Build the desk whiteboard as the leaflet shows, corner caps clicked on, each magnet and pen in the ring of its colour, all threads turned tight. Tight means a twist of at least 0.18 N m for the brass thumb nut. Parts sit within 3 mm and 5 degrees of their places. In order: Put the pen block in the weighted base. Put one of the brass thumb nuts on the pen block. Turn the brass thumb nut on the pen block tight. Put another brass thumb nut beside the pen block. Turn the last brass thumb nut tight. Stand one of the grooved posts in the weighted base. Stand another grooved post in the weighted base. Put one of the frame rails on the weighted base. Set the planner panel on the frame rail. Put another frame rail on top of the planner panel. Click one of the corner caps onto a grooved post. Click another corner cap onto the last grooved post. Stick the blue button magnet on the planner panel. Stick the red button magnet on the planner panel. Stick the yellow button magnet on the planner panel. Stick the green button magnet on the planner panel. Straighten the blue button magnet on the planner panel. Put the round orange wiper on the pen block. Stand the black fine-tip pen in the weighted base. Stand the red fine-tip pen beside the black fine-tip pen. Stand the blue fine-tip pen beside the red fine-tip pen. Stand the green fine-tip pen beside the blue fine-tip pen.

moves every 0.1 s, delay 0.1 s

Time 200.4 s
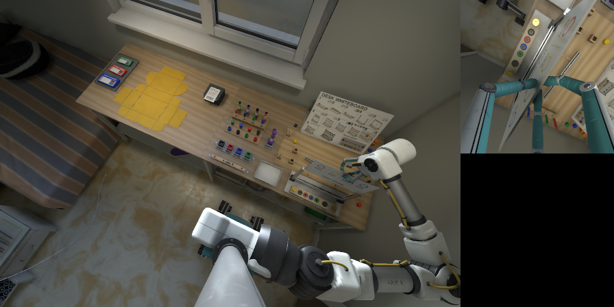C568 R630722314496600503546499589007t500495700i510507700m490507700e643664222

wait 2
R498499500500500499500
R497500500500500498500
R495501500499500498500
R495502500499500498500
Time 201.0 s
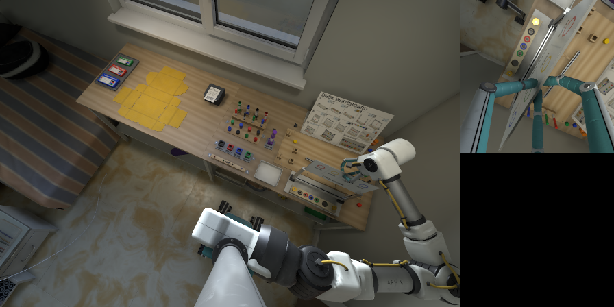C568 R630723314497600503546499589007t500495700i510507700m490507700e643664222

R496506500
R497512499
R498523499
R498531499
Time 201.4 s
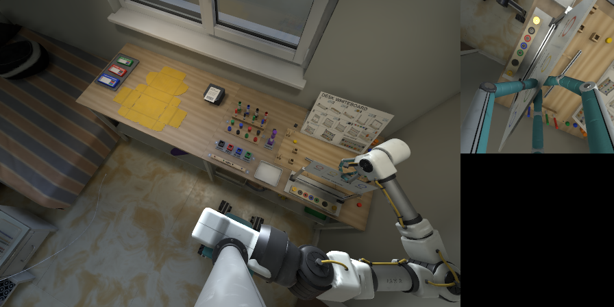C568 R629725314499600502546499589007t500495700i510507700m490507700e643665223

R499538500
R498541499
R498542499
R498542499
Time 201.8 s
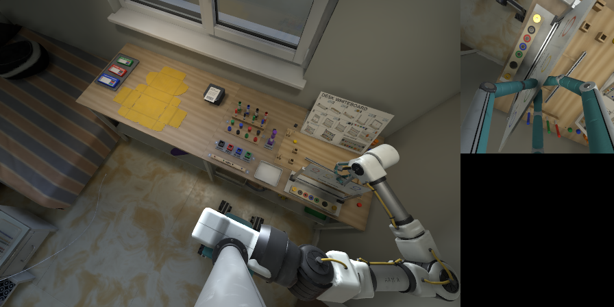C568 R629738314499600502545499589007t500495700i510507700m490507700e643669222

R498542499e497511498
R498541500e497511499
R499535500e498508500
R499528500
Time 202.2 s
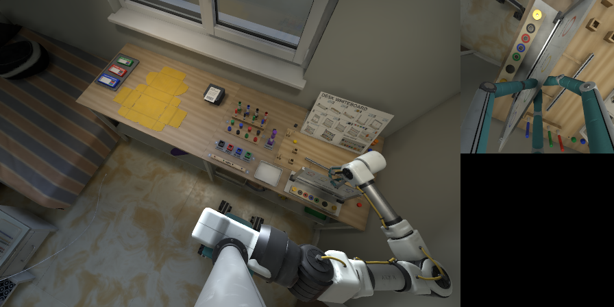C568 R629753314499600501546499589007t500495700i510507700m490507700e641673222

R499520499
R498514499
R498509499
R498505500
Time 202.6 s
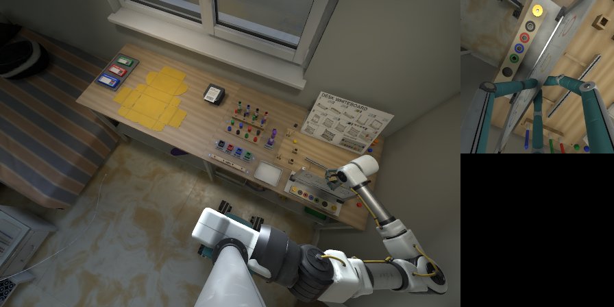C568 R629762314499600502545499589007t500495700i510507700m490507700e641676223

R499502500
hold
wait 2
Rt500501500i500499500m500499500
Rt500499500i500500501m500500501
